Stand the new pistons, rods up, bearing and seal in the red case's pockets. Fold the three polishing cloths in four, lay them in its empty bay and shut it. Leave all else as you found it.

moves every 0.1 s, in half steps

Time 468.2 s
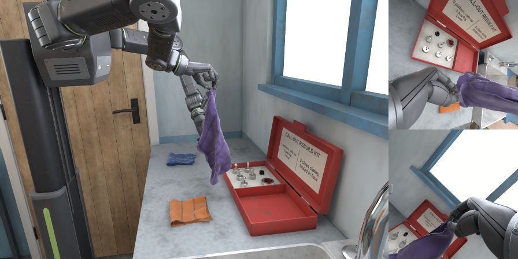C516 R515528468545588511586453521000t514538602i519549604m505548604r491536547l482535543e484469389 L509574482482513403441419500000t513467605i517455606m503460606r489462602l476460592e475491562

Lt500495500i500505499
Lt500494499i500506498
Lt500492498i500504499m501502499
Lt501486495i499508497m501504498
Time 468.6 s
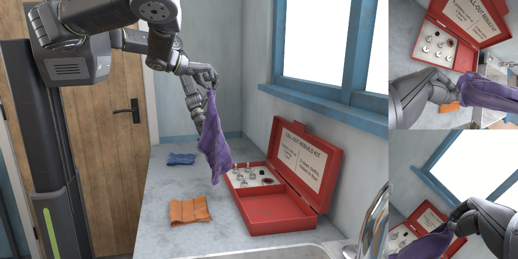C516 R515528468545588511586453521000t514538602i519549604m505548604r491536547l482535543e484469389 L509574482482513403441419500000t512465605i518456606m503461606r489462602l476460592e475491562

Lt502479491i499512495m501506496
Lt503477489i499514494
hold
hold
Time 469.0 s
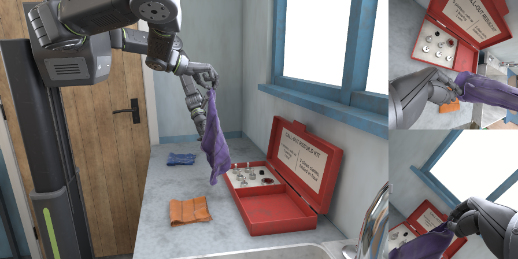C516 R515528468545588511586453521000t514538602i519549604m505548604r491536547l482535543e484469389 L509574482482513403441419500000t512453600i521462604m503464604r489462602l476460592e475491562

Lt503485493i494509496
Lt502493497
hold
Li499508496
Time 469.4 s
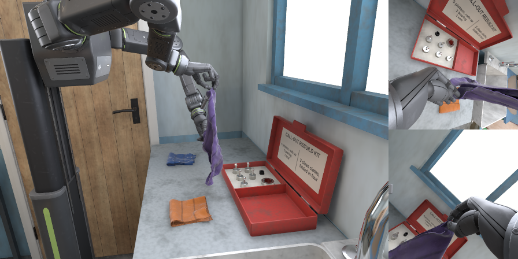C516 R515528468545588511586453521000t514538602i519549604m505548604r491536547l482535543e484469389 L509574482482513403441419500000t510448598i516462604m503466603r489462602l476460592e475491562

hold
hold
hold
hold
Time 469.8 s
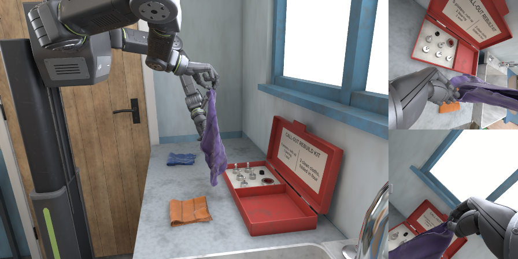C516 R515528468545588511586453521000t514538602i519549604m505548604r491536547l482535543e484469389 L509574482482513403441419500000t510448598i516463603m504466603r489462602l476460592e475491562

hold
hold
hold
hold
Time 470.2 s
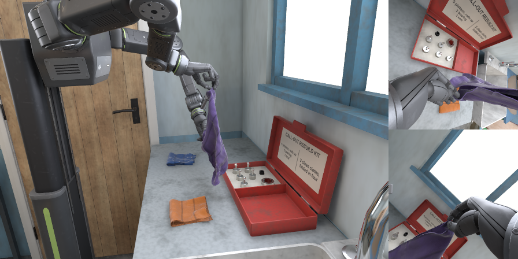C516 R515528468545588511586453521000t514538602i519549604m505548604r491536547l482535543e484469389 L509574482482513403441419500000t510448598i516463603m504466603r489462602l476460592e475491562

hold
hold
hold
hold
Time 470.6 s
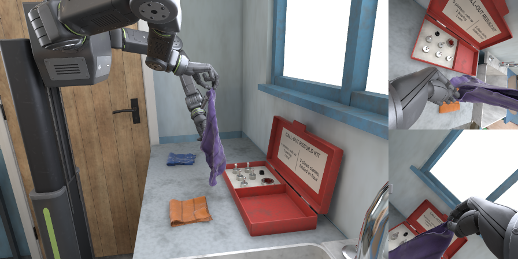C516 R515528468545588511586453521000t514538602i519549604m505548604r491536547l482535543e484469389 L509574482482513403441419500000t510448598i516463603m504466603r489462602l476460592e475491562

hold
hold
hold
hold
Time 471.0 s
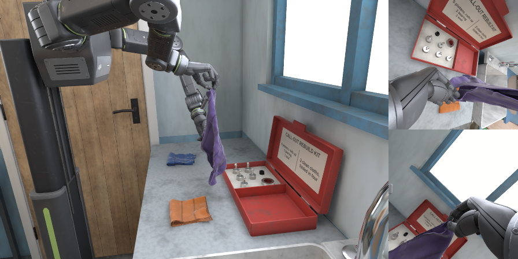C516 R515528468545588511586453521000t514538602i519549604m505548604r491536547l482535543e484469389 L509574482482513403441419500000t510448598i516463603m504466603r489462602l476460592e475491562

hold
hold
hold
hold
hold
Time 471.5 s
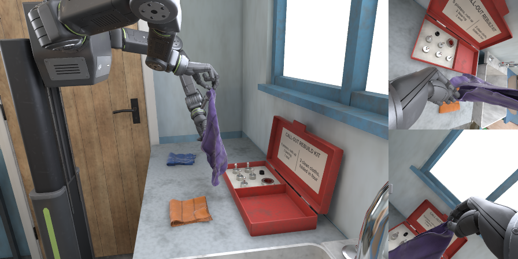C516 R515528468545588511586453521000t514538602i519549604m505548604r491536547l482535543e484469389 L509574482482513403441419500000t510448598i516463603m504466603r489462602l476460592e475491562

hold
hold
hold
hold
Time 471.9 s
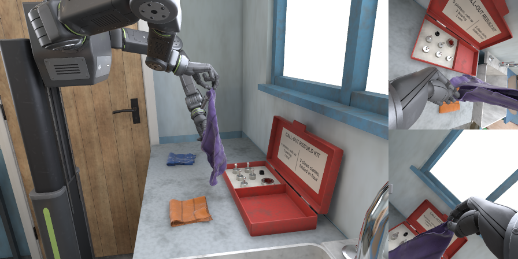C516 R515528468545588511586453521000t514538602i519549604m505548604r491536547l482535543e484469389 L509574482482513403441419500000t510448598i516463603m504466603r489462602l476460592e475491562

hold
hold
hold
hold
hold
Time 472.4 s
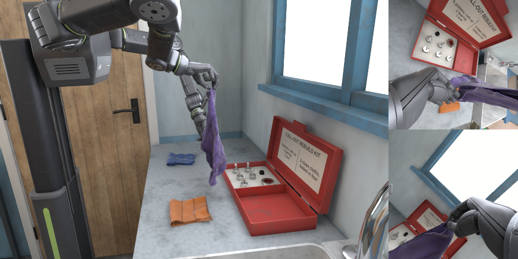C516 R515528468545588511586453521000t514538602i519549604m505548604r491536547l482535543e484469389 L509574482482513403441419500000t510448598i516463603m504466603r489462602l476460592e475491562

hold
hold
hold
hold
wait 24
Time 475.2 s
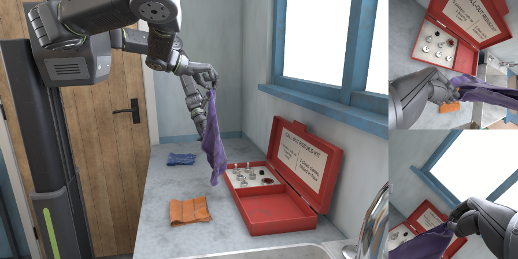C516 R515528468545588511586453521000t514538602i519549604m505548604r491536547l482535543e484469389 L509574482482513403441419500000t510448598i516463603m504466603r489462602l476460592e475491562

R496504500 L496492504504504496500
R496508500500500502500 L497488510508506492500
R496510498498498502500 L497482516513508489500
R496512498 L497482520515508487500
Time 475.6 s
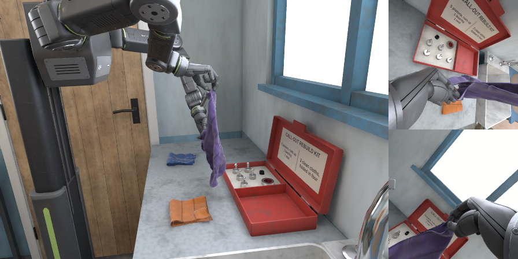C516 R515529468545589511586454522000t514538602i519549604m505548604r491536547l482535543e484470389 L509572484479519404437422498000t510448598i516463603m504466603r489462602l476460592e475489563

R496512498498498502500 L497480518515508487500
R496512500500498504500 L497480518515508487500
R496512500500498504500 L497480518515508487500
R496512500498498504500 L497480518515508487500
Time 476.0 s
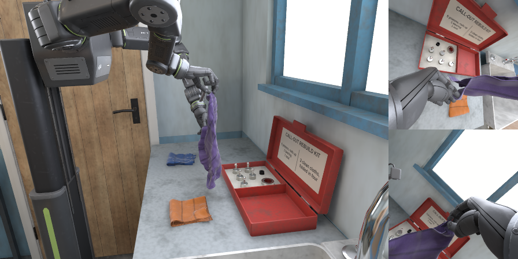C516 R515532468543590512587456523000t514538602i519549604m505548604r491536547l482535543e484471388 L509569488477529407431427494000t510448598i516463603m504466603r489462602l476460592e474484566

R494512498498496504500 L497482518515508485500
R494512498 L497482520515508487500
R496512498498498504500e500502502 L495482520515508487500
R496512500498498504500e502498504 L495480518515510487500
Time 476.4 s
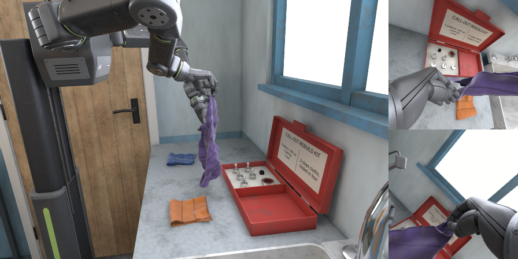C516 R514534467540591511587458525000t514538602i519549604m505548604r491536547l482535543e484472388 L509567491475540412426434491000t510448598i516463603m504466603r489462602l476460592e473480568

R496512500498498504500e502500504 L495482518517510485500
R496512500500498504500e502498502 L497482518517508485500
R496512500498498504500e502500500 L497482520517508485500
R496512500498498504500 L497480520519510485500
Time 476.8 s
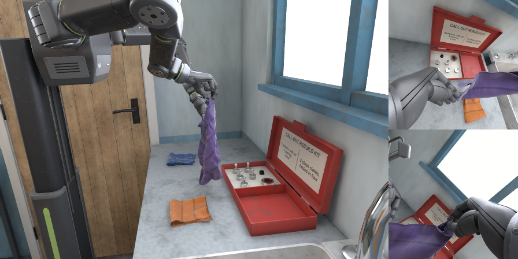C516 R514536468538592511588460526000t514538602i519549604m505548604r491536547l482535543e485472389 L509564494475549417420441489000t510448598i516463603m504466603r489462602l476460592e471475571

R496512500498498504500 L495480520519510483500
R496512498498498504500 L495480520521510483500
R496512498498498504500 L495480520521510483500
R496512498498498506500 L497480520521510483500
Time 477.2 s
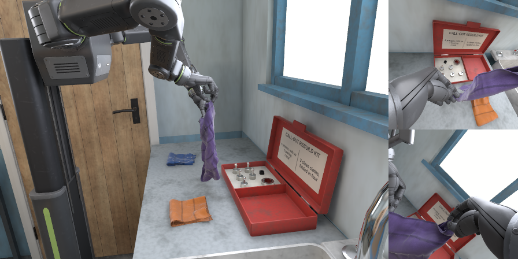C516 R514539468535593510589463528000t514538602i519549604m505548604r491536547l482535543e485473389 L508561499476563426413452487000t510448598i516463603m504466603r489462602l476460592e469471573

R496512500 L495480520521512483500e487486515
R496512500500498504500 L495480518519512481500e485492517
R496512500498498504500 L495480518519512483500e481496523
R496512500498498504500 L495480520519510483500
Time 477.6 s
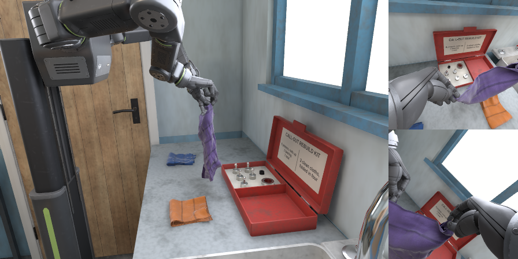C516 R513541468533594510589465529000t514538602i519549604m505548604r491536547l482535543e485474389 L508559502478572434408462488000t510448598i516463603m504466603r489462602l476460592e466469576

R496512500498498504500 L495480520521510483500e479500525
R496512500498498504500 L495482520521510483500e479504525
R496512498498498506500 L493482520521510483500e479508523
R496512498498498506500 L495482520521510483500e479508523
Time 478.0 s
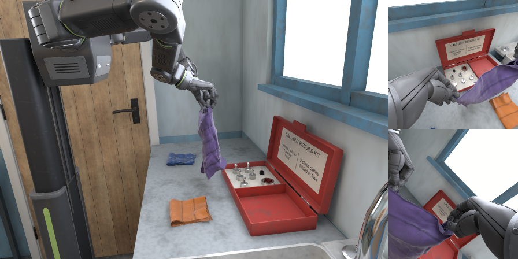C516 R513543468530595510590468530000t514538602i519549604m505547604r491536547l482535543e485474389 L508556506482582445404472490000t510448598i516463603m504466603r489462602l476460592e463470581

R496512500 L495482518521510481500e479512523
R496510500498498504500 L495484520521512481500e481514519
R496510500498498504500 L493486518523512479500e483518517
R496512500498498506500 L493488518527514477500e481520521
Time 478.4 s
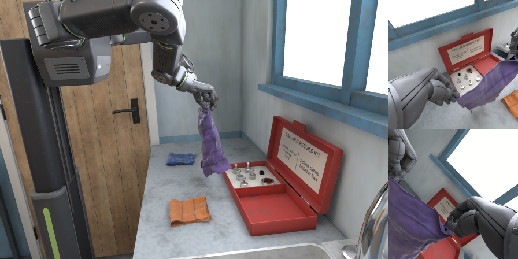C516 R513545468527596509591472532000t514537602i519549604m505547604r491536547l482535543e485475389 L508553511490591459401487494000t510448598i516463603m504466603r489462602l476460592e459472585

R496512500 L493488516529514474500e485526515
R494512500498498506500 L493490516529516474500e485526515
R494512500 L493492516529516474500
R496512500498498504500 L493490518531516474500
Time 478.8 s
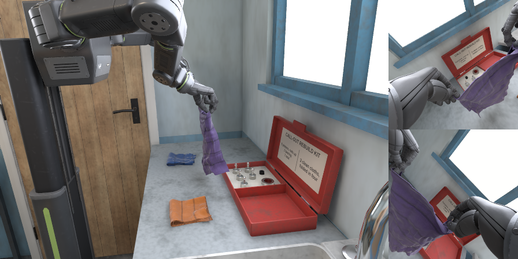C516 R512548468524597509591475533000t514537602i519549604m505547604r491536547l482535543e485475390 L507552514502597475400502502000t510448598i516463603m504466603r489462602l476460592e456476587

R496514500498498504500 L491492518531514474500e492514506
R496512498498498506500 L491492518531514474500e490518509
R496510498 L493494516529514474500e492520508
R496510500498500504500 L493494514525514477500
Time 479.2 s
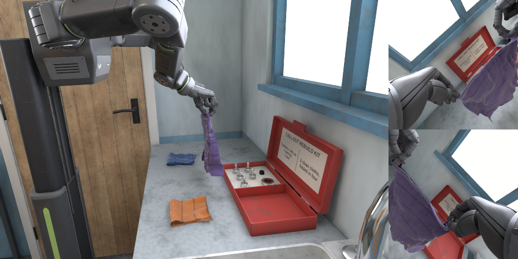C516 R512550468521597508591478534000t514537602i519549604m505547604r491536547l482535543e486476390 L507551518515598492402516513000t510448598i516463603m504466603r489462602l476460592e454478589

L495496510517508485500
R498504500498500502500
R498500498
hold
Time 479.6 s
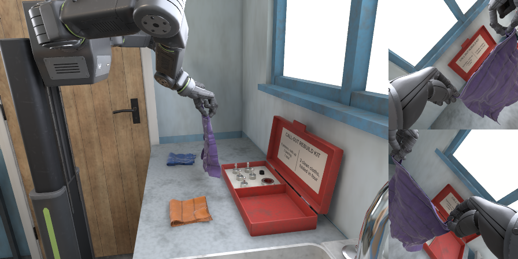C516 R512551468520598507592479534000t515537602i519549604m505547604r491536547l482535543e486476391 L507551519520598497403520516000t510448598i516463603m504466603r489462602l476460592e454479589

hold
hold
hold
hold
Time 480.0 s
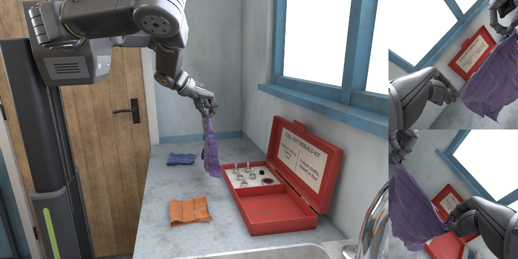C516 R512551468520598507592479534000t515537602i519549604m505547604r491536547l482535543e486476391 L507551519520598497403520516000t510448598i516463603m504466603r489462602l476460592e454479589

hold
hold
hold
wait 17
Re495518488
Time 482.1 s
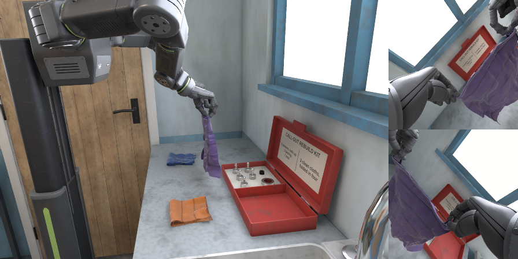C516 R512551468520598507592479534000t515537602i519549604m505547604r491536547l482535543e486476391 L507551519520598497403520516000t510448598i516463603m504466603r489462602l476460592e454479589

Re485550473
Re476584461
R498498498e466606456
Re460612460
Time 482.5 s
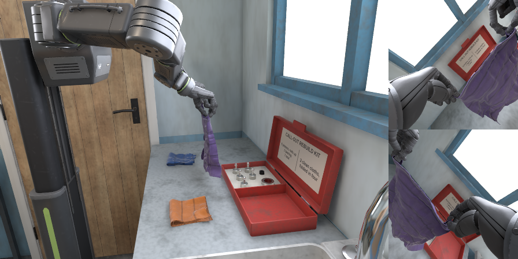C516 R511551468519598507592479534000t515537602i519549604m505547604r491536547l482535543e483487385 L507551519520598497403520516000t510448598i516463603m504466603r489462602l476460592e454479589

Re456608468
Re451610479
Re447608485
Re446604495
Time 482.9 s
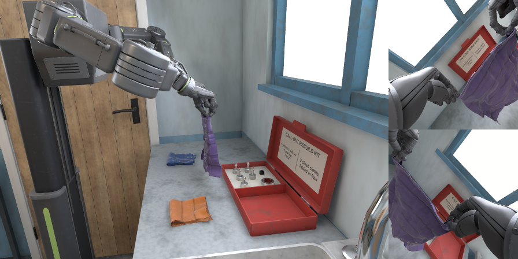C516 R512551468519598507592479534000t515537602i519549604m505547604r491536547l482535543e475506381 L507551519520598497403520516000t510448598i516463603m504466603r489462602l476460592e454479589

Re442602505
Re439602513
Re433602524
Re430602534
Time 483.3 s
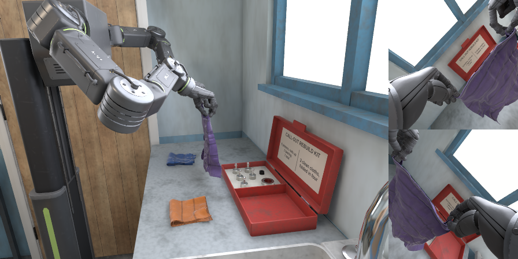C516 R512551468519598507592479534000t515537602i519549604m505547604r491536547l482535543e465523383 L507551519520598497403520516000t510448598i516463603m504466603r489462602l476460592e454479589

Re426598544 L498500500
R500506500e442576543 L500506502
R502512504500506500500 L502512506
R507518510500508498500 L505518510
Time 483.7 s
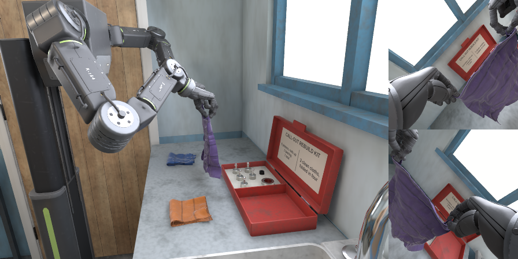C516 R512552469519598507592479533000t515537602i519549604m505547604r491536547l482535543e455536390 L507552520520598497403520516000t510448598i516463603m504466603r489462602l476460592e454479589

R507520514500510500500 L507520514500502498500
R507522514500510500500 L507520514
R505522512500510500500 L505522514
R503522512500510498500 L501522512e492524502
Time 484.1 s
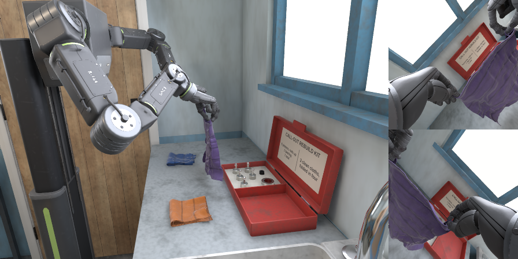C516 R514556471520598506594480527000t515537602i519549604m505547604r491536547l482535543e454539394 L509556522520598496404521517000t510448598i516463603m504466603r489462602l476460592e453482590

R501522510500512498500 L499524512e488530505
R495524510502512498500e480524531 L497524510
R490528509500512498500e460536538 L490526509500502498500
R484528509502512498500e442546547 L486528507500504498500
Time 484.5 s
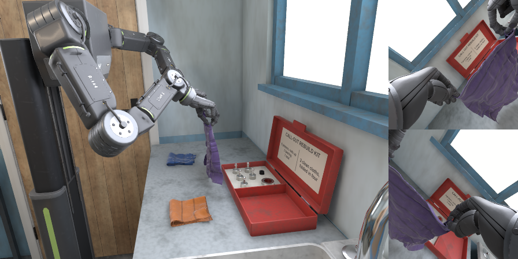C516 R513560473521598505596479520000t514537602i519549604m505547604r491536547l482535543e451543399 L508560524521598496404521517000t510448598i516463603m504466603r489462602l476460592e451486591

R480528505500514498500e434546549 L480528505500504498500
R478528501500514498500e436538545 L478526503500504498500
R476526499500514498500e444530537 L476526501
R476526499500512498500e446524533 L476526501500502498500
